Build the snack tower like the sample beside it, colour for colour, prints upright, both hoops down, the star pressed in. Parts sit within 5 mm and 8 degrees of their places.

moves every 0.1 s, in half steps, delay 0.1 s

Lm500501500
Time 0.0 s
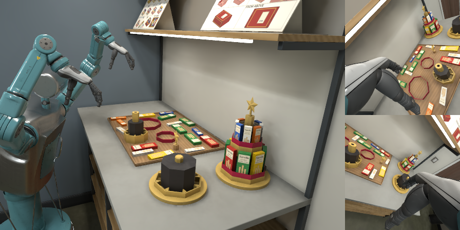C519 R420566467500600500600500508096t515488623i521606624m504606625e373574426 L430551590500600500400500492096t515512623i521394624m504394625e376558624

Rt500506501i500494501m500494500 L506516513500508500500t500494501i500506501m500506500
Rt500511501i500489501m500488500 L515542531500520500500t500489501i500511501m500512500
Rt500511501i500488501m500488500 L525566551500530500500t500489501i500512501m500512500
Rt500512500i500488500m500488500 L530576560500536500500t500487500i500512500m500512500
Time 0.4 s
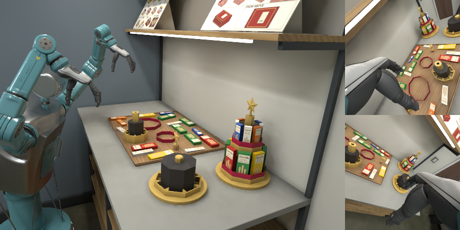C519 R420566467500600500600500508087t515496624i521597626m504598625e373574426 L432557594500600500400500501087t515504624i521403626m504402625e377561629

Rt500512500i500489500m500488500 L531580562500538500500t500494500i500503500m500502500
Rt500512500i500489500m500488500 L533582561498540501500t500487501i500507501m500504500
Rt500513500i500489500m500488500 L533582563498540501500t500497500i500502500m500503500e498570563
Rt500511500i500489500m500488500 L531582564501538502500t500496500i500503500m500505500e494562552
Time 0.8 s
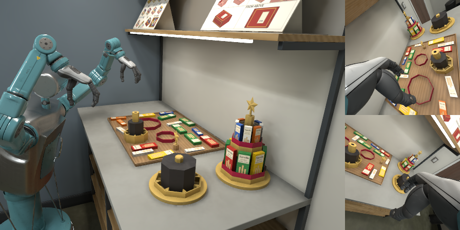C519 R420566467500600500600500508059t515510624i521583626m504584625e373575426 L439574607500600500404500529067t515492625i521411626m504409625e380576646

Rt500510500i500493500m500490500 L531580562500538500500i500501499m500505500
Rt500502500i500494500m500495500 L533582561500538500500t500495500i500502500m500502500
Rt500502500i500496500m500497500 L533582563500540500500t501479497i500513499m500507499
Rt500499500i500498500m500499500 L531582562500540500500t500501500i500502500m500501500
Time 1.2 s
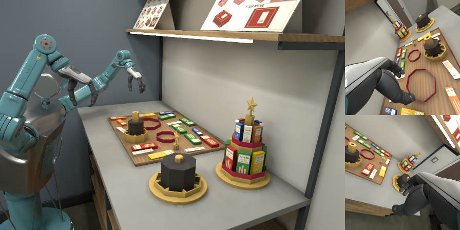C519 R420566467500600500600500508039t515519624i521574626m504573625e373575426 L445591621500600500416500554060t515489625i521414626m504414625e379590655

Rt501509499i500494499m500496499 L531582562500538500500i500499500
Rt500502500i500499500m500499500 L531582564500538500500
Rt500506499i500496499m500498499 L531582562502540499500
Rt499499500i500502500m500501500 L530584560502538499500
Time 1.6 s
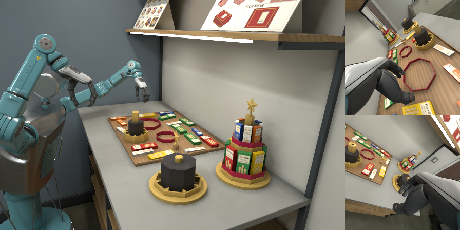C519 R420566467500600500600500508032t516523624i521570625m504571625e373575426 L452608634500600499435501576060t515490625i521416626m504415625e380599658

Ri500502500 L528580554502534499500
L524572547502530499500
L518562532502522499500
L509554518502512499500
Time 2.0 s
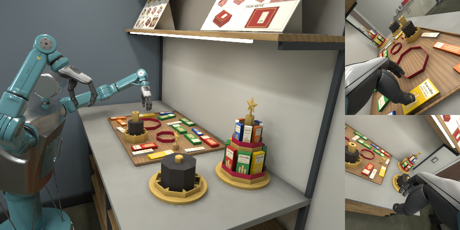C519 R420566467500600500600500508033t515523624i521571625m504571625e373575426 L457624644500600499454500589061t515491625i521416626m504415625e386604653

Rt500499500 L504536507
L501514502
L500502500500500500500
hold
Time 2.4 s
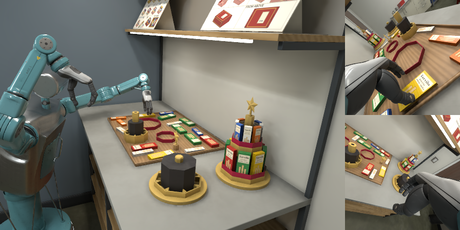C519 R420566467500600500600500508034t515522624i521571625m504571625e373575426 L458630646500600500457500590061t515491625i521416626m504415625e388607652

hold
hold
L499502502495500497500
L500508506490498495500e489508514
L500518508491498497500e487512512
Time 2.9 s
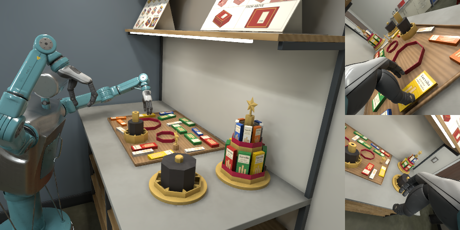C519 R420566467500600500600500508034t515522624i521571625m504571625e373575426 L458631646501600499457501590061t515491625i521416626m504415625e388607652

L499522504493498498500e491514513
L501516498
L505506494
L505502490
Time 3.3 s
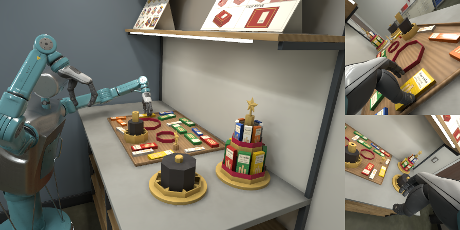C519 R420566467500600500600500508034t515522624i521571625m504571625e373575426 L458634647503600494456507590061t515491625i521416626m504415625e386609655

L506502486
L507502488
L505500490
L503490495
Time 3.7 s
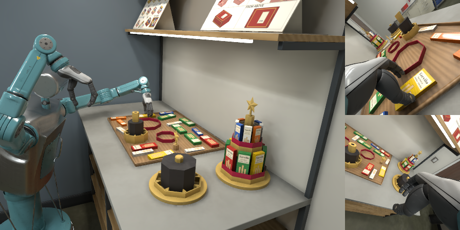C519 R420566467500600500600500508034t515522624i521571625m504571625e373574426 L460634644503600494456507590062t515492625i521416626m504415625e386610654

L499482502t500499500
L494482508507500502500
L491488513512500507500
L492492509510500505500
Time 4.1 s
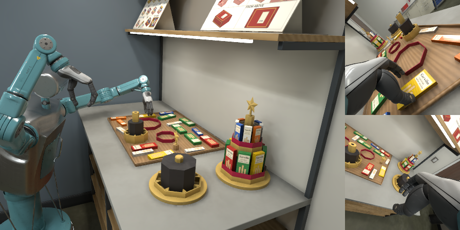C519 R420566467500600500600500508034t515522624i521571625m504571625e373575426 L459632645502600495456505590061t515491625i521416626m504415625e387608653

hold
hold
hold
hold
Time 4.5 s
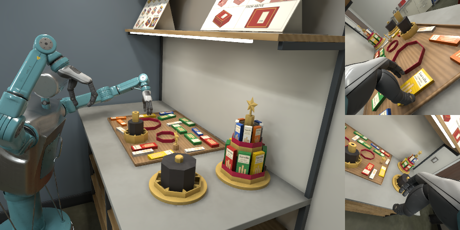C519 R420566467500600500600500508034t515522624i521571625m504571625e373575426 L458631646500600500456500590061t515491625i521416626m504415625e387606653

L500518500500502500500
L500534500500504500500
L499538502500504500500
L499530502
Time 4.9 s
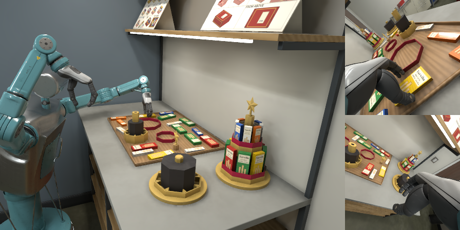C519 R420566467500600500600500508034t515522624i521571625m504571625e373575426 L458635646500600500458500591061t515491625i521416626m504415625e387608653

L498518501
L500508500
Lt500501500
Lt500502500
hold
Lt500496500i500504500m500505500
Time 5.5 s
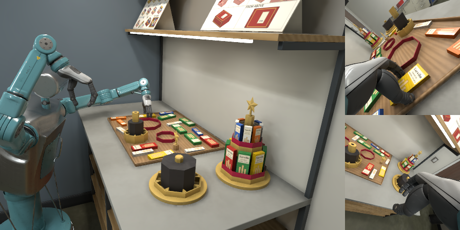C519 R420566467500600500600500508034t515522624i521571625m504571625e373575426 L458638646500600500458500591060t515490625i521416626m504415625e386611654

hold
Lt500496500i500504500m500505500
Lt500496500i500505500m500505500
Lt500496500i500505500m500505500
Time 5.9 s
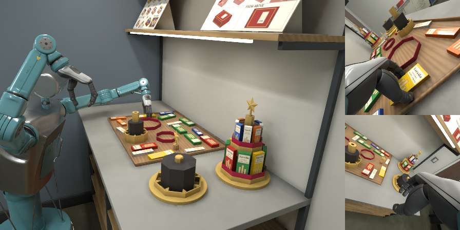C519 R420566467500600500600500508034t515522624i521571625m504571625e373575426 L458638646500600500458500591052t516487625i521420626m504420625e386611654

Li500505500m500505500
Lt500496500i500506500m500505500
Lt499496500i500506500m500505500
Lt499500500i500503500m500499500
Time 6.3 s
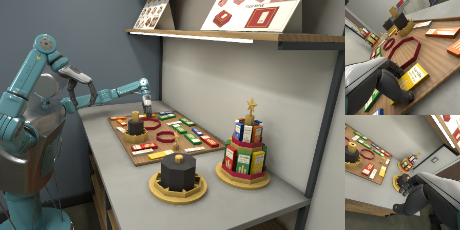C519 R420566467500600500600500508034t515522624i521571625m504571625e373575426 L458638646500600500458500591044t516484625i521425626m504425626e386611654

Lt500496499i500502499m500501499
Lt501491499i500504499m500502499
Lt501488498i500506499m500504499
hold
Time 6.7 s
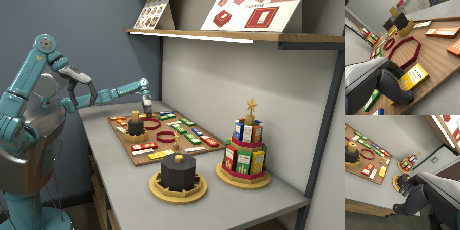C519 R420566467500600500600500508034t515522624i521571625m504571625e373575426 L458638646500600500458500591042t515483624i521426625m504426625e386611654

Lt501489498i500508499m500505499
hold
hold
R500496523504494501500 L499474496
R500490548509488502500 L495448489497500503500
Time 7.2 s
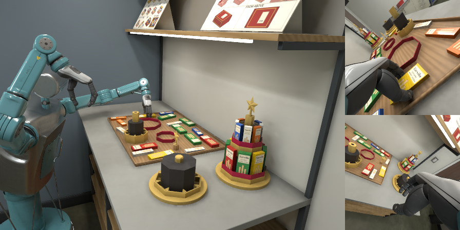C519 R420566467500600500600500508034t515522624i521571625m504571625e373575426 L458638646500600500458500591040t516482624i521427626m504426625e386611654

R498486565511482503500 L488432468488496510500
R498486571511480503500 L480432447480490516500
R500486577513480500500 L475434436477488521500
R500484584515478500500e517482528 L473436429474488524500e499484498
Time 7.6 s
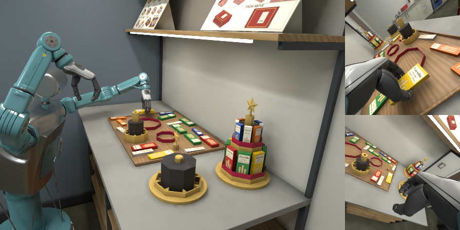C519 R420564479498600507598501520034t515522624i521571625m504571625e377572431 L456626640494599492455504589040t516482624i521427626m504426625e388606652

R500482585517476501500 L472440427474488526500
R499482588517476501500 L472442427474488526500
R499484588516478499500 L472444427474488526500
R501484587516478497500e535494540 L472446427475488528500
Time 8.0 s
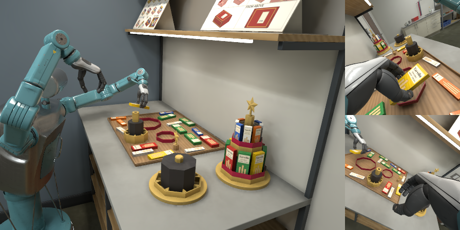C519 R420560498495598517593498536034t515522624i521571625m504571625e381568437 L449613624477594474446510583040t516482624i521427626m504427625e388604652

R501482587516478497500e538498543 L470446427475488528500
R501484587516478497500e533500540 L472446425475488528500
R499484588518478497500e526496538 L472446427477488530500
R498482586518476497500e524496539 L472446427477490530500
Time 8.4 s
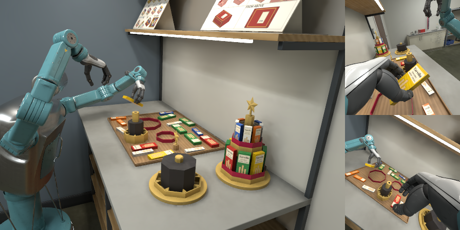C519 R420556517494596527586492550034t515522624i521571625m504571625e388567446 L442601608463582456437513576040t516482624i521427626m504427625e387604652

R498482586518478497500e523498541 L470446426477490530500
R501484587517478495500e523500543 L470448427478492532500
R501486587517478495500 L472448427478492532500
R498486586517480495500 L472448427477492530500
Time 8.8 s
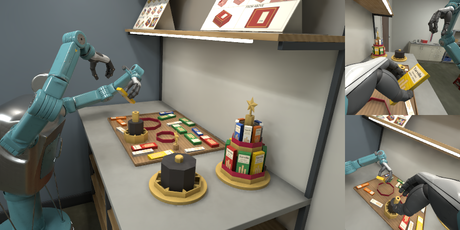C519 R420553536491592537577483562034t515522624i521571625m504571625e393567455 L435589592450564442429509570040t516482624i521427626m504427625e388605652

R500488585517480495500 L472452433479492529500e500498500
R502492583517482493500 L476458440483494526500
R503500574515484494500 L478462448486496523500
R504508562513486494500 L483468455487498520500
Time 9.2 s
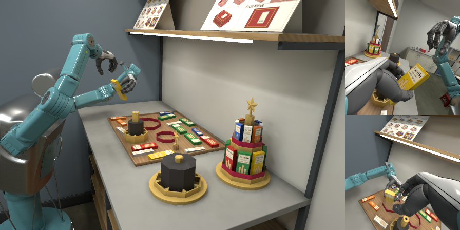C519 R420550554488588546566472570034t515522624i521571625m504571625e398567466 L429578577442544431424503565040t516482624i521427626m504427625e389604651

R506520542510492497500 L490482474491498513500
R509530522e512516497 L497494490
R505522509e503508491
hold
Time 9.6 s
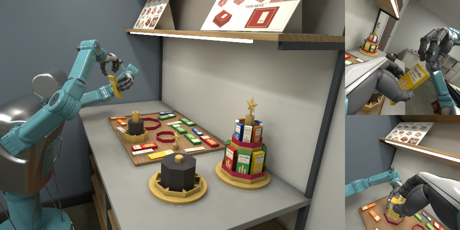C519 R421554564487585551561466572034t515522624i521571625m504571625e402571469 L427573571439534428424499564040t516482624i521427626m504427625e390604650

R500502500
hold
hold
hold
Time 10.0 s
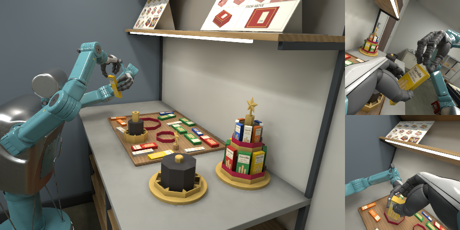C519 R421555564487585551561466572034t515522624i521571625m504571625e402571469 L427573571439534428424500564040t516482624i521427626m504427625e390604650

R505514503502502499500t500502500i500498500m500498500
R508528506504506499500t500504500i500496500m500496500
R508530506i500496500
R504520505t500504500i500496500m500496500
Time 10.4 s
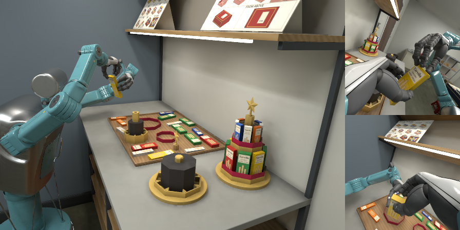C519 R422558565489584552562465570031t515523624i521570625m504570625e403573467 L427573571439534428423500564040t516482624i521427626m504427625e390604650

R502510501t500503500i500496500m500496500
Rt500503500i500496500m500496500
R500500500t500503500i500496500m500496500
Rt500503500i500496500m500496500
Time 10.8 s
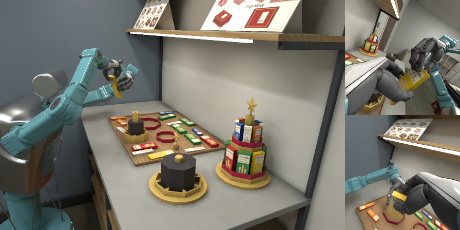C519 R423560565489584553563465569022t515527624i521565625m504565625e404574466 L427573571439534428423500564040t516482624i521427626m504427625e390604650

Rt500504500i500495500m500496500
Ri500495500m500496500
Rt500504500i500495500m500496500
Rt500501500i500499500m500501500
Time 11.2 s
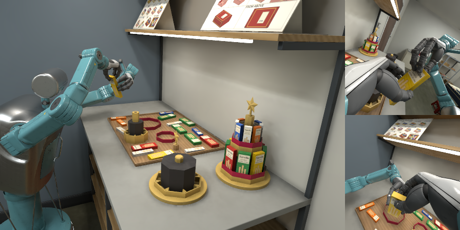C519 R423560565489584553563465569014t515531624i521560625m504561625e404574467 L427573571439534428424500564040t515482624i521427626m504427625e390604650

Rt500505499i500498499m500500499
R498496501t501509497i500496498m500499499 L498494499t502489498
R496482499499500498500t501510497i500494498m500497499e509502516 L496480499499500498500e508502483
R493462498e512498528 L494462500e512498469
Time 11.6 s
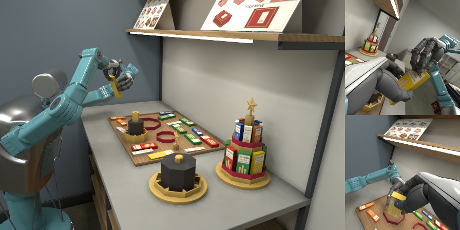C519 R423560565489584553563465569013t515532624i521559625m504561625e404574467 L427573571439534428423500564041t515482624i521427626m504426625e390604650

R494450500i499492498m500496499e506488534 L494450500e511484461
R496446501e498480536 L496446499502500499500e510472457
R500448500e495474531 L500448500e506464463
R500456500e492476523 L502456499e500464471
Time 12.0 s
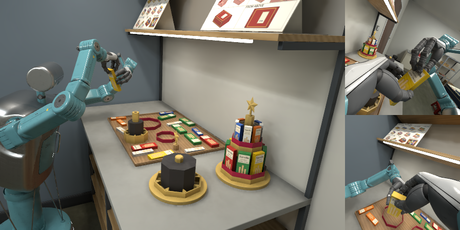C519 R421550565490584553562464570012t515532624i521559626m504560625e405572473 L425563571440535428424501564041t516482624i521427626m504427625e392601642

R502464499e493478519 L502464499e497468476
R502466501e492478517 L502466499e496470474
R502466501e493476519 L502466501e496468472
R504468501e494480521 L504468501e496468472
